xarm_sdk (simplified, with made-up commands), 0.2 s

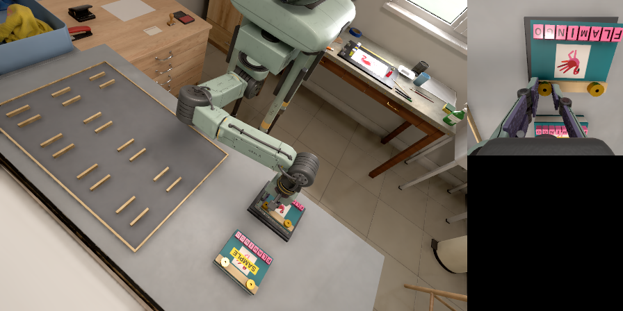R 568 356 857, 0 0 -100, 2 100 0, 24. Base. Camera 990 278 1554, -58 -14 -80, -56 79 26
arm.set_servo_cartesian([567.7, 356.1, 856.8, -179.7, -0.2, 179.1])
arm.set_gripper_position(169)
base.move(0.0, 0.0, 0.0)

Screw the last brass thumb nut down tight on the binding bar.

arm.set_servo_cartesian([568.2, 356.9, 856.8, -179.6, 0.3, 148.6])
arm.set_gripper_position(0)
base.move(0.1, 0.2, 0.0)
